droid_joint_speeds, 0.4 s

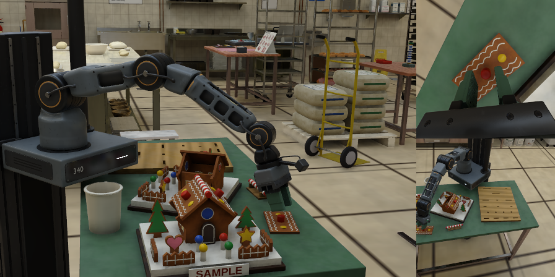R joints -17 69 53 -7 38 18, 708 181 55, 35 2 -94, 7 -100 0, 31. Torso joints 579. Base. Camera 1330 -979 559, -58 78 -25, 80 60 1

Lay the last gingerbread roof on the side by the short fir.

[0.00, 0.16, -0.17, 0.00, 0.02, 0.00, 0.72, 0.000, 0.000, 0.000, 0.000]
